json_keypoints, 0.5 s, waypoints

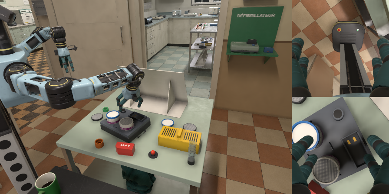R 486 -404 137, 2 41 -91, 98 -18 -6, 85, tips 18 -50 131, 19 51 131, -19 50 131, -19 -50 131. L 332 107 248, 0 0 -100, 0 -100 0, 112, tips 19 66 131, 19 -66 131, -19 -66 131, -19 66 131. Base. Camera 91 -1162 632, 49 73 -47, 82 -58 -5
{"right": {"points": [484.1, -452.9, 246.8, 434.7, -394.3, 140.6, 537.5, -412.9, 134.1], "thumb": [18.5, -50.4, 131.1], "index": [18.6, 50.5, 131.1], "middle": [-18.6, 50.1, 131.3], "ring": [-18.6, -50.0, 131.4]}, "left": {"points": [332.1, 106.6, 367.6, 332.0, 40.9, 247.5, 331.9, 172.6, 247.7], "thumb": [18.6, 66.1, 131.0], "index": [18.6, -66.0, 131.1], "middle": [-18.6, -66.0, 131.1], "ring": [-18.6, 66.1, 131.0]}, "base": [0.0, 0.0, 0.000]}

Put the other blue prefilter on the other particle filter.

{"right": {"points": [557.3, -498.4, 213.6, 581.5, -432.2, 103.1, 631.2, -524.8, 108.7], "thumb": [18.5, -50.7, 131.0], "index": [18.6, 51.0, 130.8], "middle": [-18.6, 50.4, 131.3], "ring": [-18.6, -50.1, 131.4]}, "left": {"points": [331.6, 106.7, 367.7, 331.5, 40.8, 247.8, 331.5, 172.5, 247.7]}, "base": [-0.1, -0.1, 0.000]}
